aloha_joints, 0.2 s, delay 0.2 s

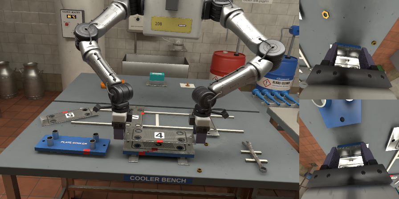R joints 68 19 -108 70 75 -61 -43, 546 -108 93, 1 -1 -100, -98 -21 0, 59. L joints 60 38 -98 91 64 -66 -18, 475 212 95, -1 2 -100, 98 22 -1, 59. Torso joints 573. Base. Camera 1349 185 606, -90 -20 -39, -23 97 5
[1.045, 0.670, -1.714, 1.580, 1.113, -1.154, -0.308, 0.63, 1.180, 0.331, -1.877, 1.230, 1.314, -1.062, -0.757, 0.63, 0.573, 0.000, 0.000, 0.000]

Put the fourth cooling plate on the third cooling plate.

[0.991, 0.629, -1.714, 1.490, 1.091, -1.079, -0.329, 0.63, 1.125, 0.283, -1.889, 1.115, 1.341, -0.996, -0.820, 0.63, 0.574, 0.000, 0.000, 0.000]
